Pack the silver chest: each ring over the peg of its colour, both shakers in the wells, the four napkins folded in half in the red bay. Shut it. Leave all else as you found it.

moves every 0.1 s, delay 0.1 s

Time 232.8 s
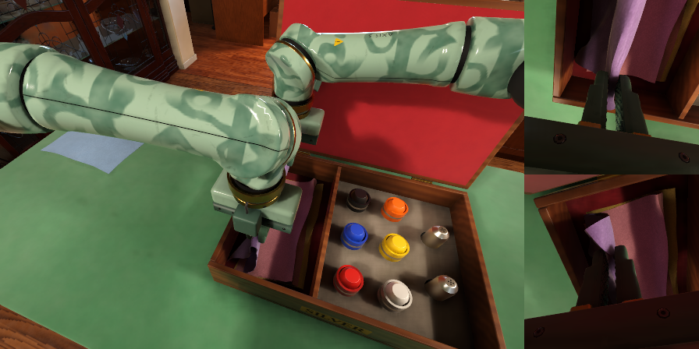C549 R514596341499600501594501467009e577528309 L501596297499600500594501467010e429527297 E494549

R514512494501500504500 L514512495501500504500
R512512495501500504500 L513512495502500504500
R512512495501499504500 L512512495502500504500
R512512495502500505500 L512513495502500504500
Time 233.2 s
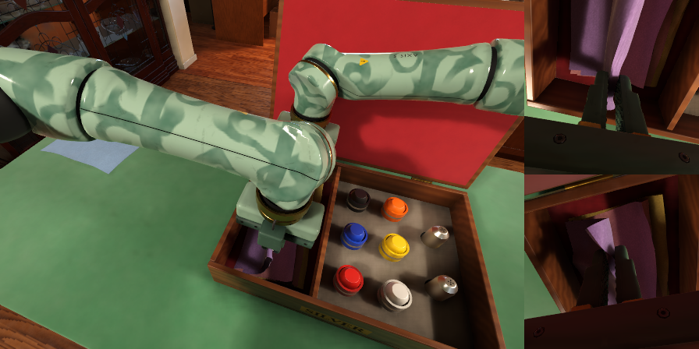C549 R520601339494600502594507467009e586532307 L507601295493600502594508467010e439528298 E494549

R511514495502500505500 L511514495502500504500
R510515496501500505500 L511515496501500504500
R510515496501500505500 L510515496501500504500
R509515496502500504500 L509515496502501504500
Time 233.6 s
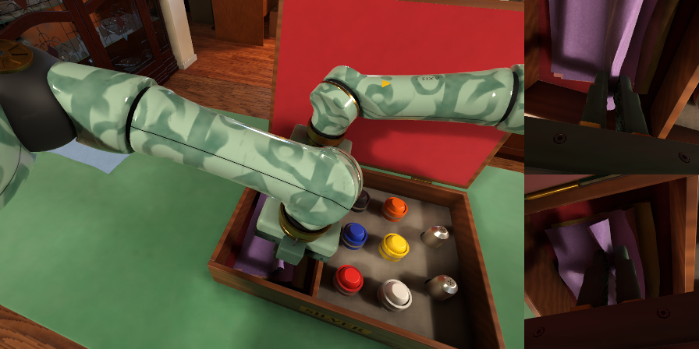C549 R524608338486599504593514467009e595537304 L512608293486599504594514468010e449530298 E494549

R508513497502500503500 L508513497502501503500
R506511497501500502500 L506511497501500502500
R504508498500500502500 L504508498
R503506498 L503506499500500501500
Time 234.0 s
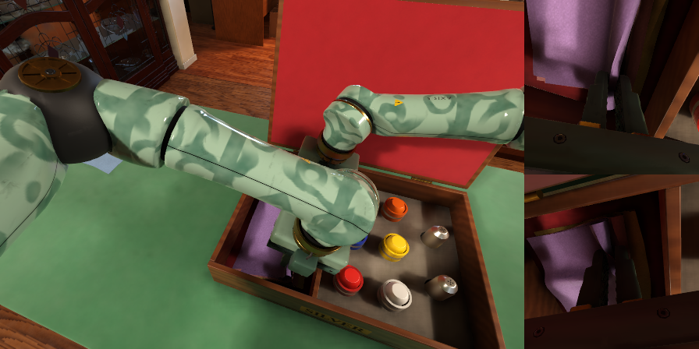C549 R528613336482598506593519467009e600541301 L515613292482598506593519467010e456533297 E494549

R502503499
hold
hold
hold
R500499500501500500511 L500499499500500500510
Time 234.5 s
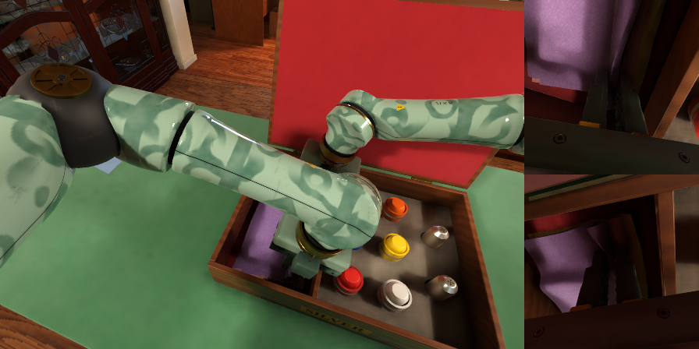C549 R528615336481598506592520467009e601543300 L515614292481598506592520467010e458534297 E494549

hold
R500499499500500500500
L500500500
hold
hold
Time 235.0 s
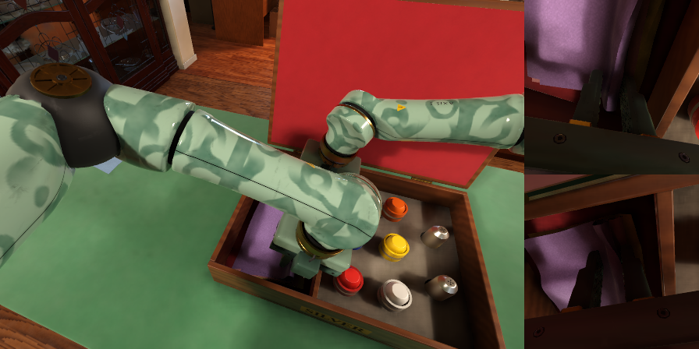C549 R528614336481598507592520467020e601542300 L515614292481598506592520467020e458534297 E494549

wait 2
R501499499500500499500 L502499499500500499500
R503498499499500498500 L503498498500500498500
R504495498499500496500 L504496498499500496500
R504493498498500494500 L504494498498500494500
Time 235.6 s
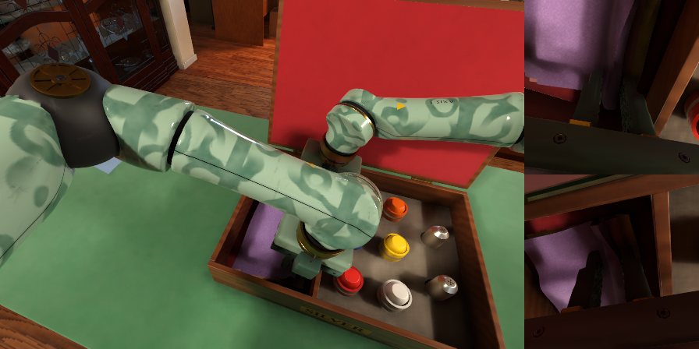C549 R529614336483598506593518467020e601542300 L516614292483598506593518467020e457534297 E494549

R504492498497500492500 L504492497497500492500
R504490498497500491500 L504490498497500491500
R503489499497500491500 L503489498497500491500
R502489499498500493500 L502489499498500493500
